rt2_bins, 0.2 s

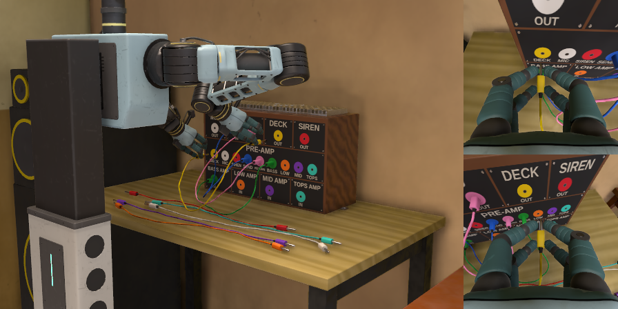R 478 -118 244, 80 -18 -57, -22 -98 1, 6, tips 19 -11 131, 19 11 131, -19 13 132, -19 -13 132. L 534 176 157, 77 3 -63, 4 -100 -1, 6, tips 19 11 131, 19 -11 131, -19 -13 132, -19 13 131. Base. Camera -914 -1268 511, 73 66 -18, 67 -75 0

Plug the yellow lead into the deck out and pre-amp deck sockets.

0 154 130 130 128 129 150 241 128 128 128 128 128 128 128 127 128 128 128 128 131 128 128 127 128 127 242 128 128 128 128 128 128 128 129 127 128 127 128 128 128 128
